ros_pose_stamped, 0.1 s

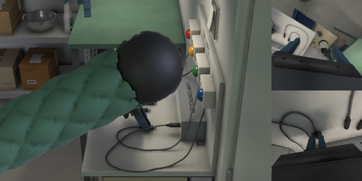R 674 53 16, 39 -17 -91, 39 92 0, 11. L 579 404 264, 0 0 -100, 0 100 0, 110. Camera 344 -971 789, 24 82 -52, 96 -29 -2
right_pose: {position: {x: 0.6741, y: 0.0534, z: 0.0155}, orientation: {x: 0.196, y: 0.956, z: -0.043, w: 0.213}}
right_gripper: {position: 0.0111}
left_pose: {position: {x: 0.5792, y: 0.4036, z: 0.2644}, orientation: {x: 0.000, y: -1.000, z: 0.001, w: 0.001}}
left_gripper: {position: 0.1100}

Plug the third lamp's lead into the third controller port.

right_pose: {position: {x: 0.6766, y: 0.0553, z: 0.0289}, orientation: {x: 0.194, y: 0.957, z: -0.043, w: 0.213}}
right_gripper: {position: 0.0001}
left_pose: {position: {x: 0.5795, y: 0.4035, z: 0.2643}, orientation: {x: 0.000, y: -1.000, z: 0.001, w: 0.002}}
